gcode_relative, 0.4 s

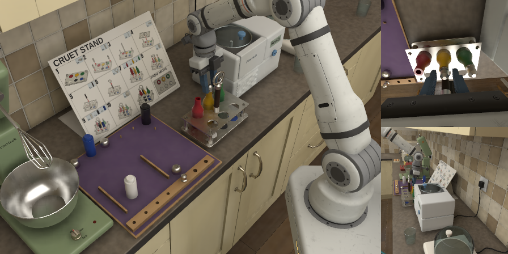R 388 -405 152, -15 14 -98, -66 -75 0, 33. Base. Camera 449 650 1011, 0 -71 -70, -100 -1 1

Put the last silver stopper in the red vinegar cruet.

G91 G1 X15.2 Y12.5 Z29.5
